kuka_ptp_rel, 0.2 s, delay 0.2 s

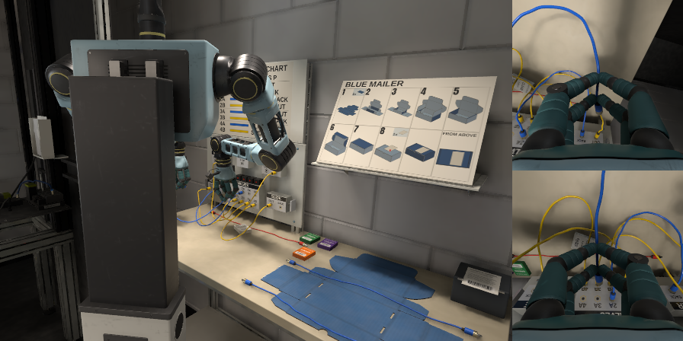R joints 34 21 -55 89 32 -93 -7, 463 -106 146, 9 -7 -99, 56 83 -1, 0, tips 19 -7 129, 19 5 129, -19 7 130, -19 -7 130. L joints 28 2 -27 79 13 -103 -85, 499 108 171, 0 1 -100, 37 93 1, 0, tips 19 7 129, 19 -5 129, -19 -8 130, -19 7 130. Torso joints 933. Base. Camera -747 -347 520, 97 10 -21, 11 -99 2

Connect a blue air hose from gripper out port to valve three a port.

R: PTP_REL {A1 0.08, A2 0.04, A3 -0.01, A4 -0.20, A5 -0.35, A6 0.18, A7 0.10}
L: PTP_REL {A1 0.26, A2 -0.11, A3 -0.28, A4 -0.38, A5 -0.05, A6 0.08, A7 -0.29}
L: SET_thumb({thumb_x 0.0, thumb_y 0.8, thumb_z 0.2})
L: SET_index({index_x 0.0, index_y -1.2, index_z 0.3})
L: SET_middle({middle_x 0.0, middle_y -0.8, middle_z 1.0})
L: SET_ring({ring_x 0.0, ring_y 1.0, ring_z 1.0})
